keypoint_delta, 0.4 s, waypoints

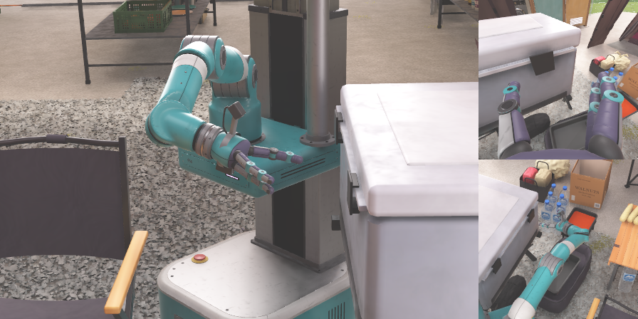R 55 480 1247, 86 26 -43, -45 0 -89, 106, tips 0 -64 122, 10 62 124, -10 59 126. Camera 1262, -1 34 94, 100 3 0

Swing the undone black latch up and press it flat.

done
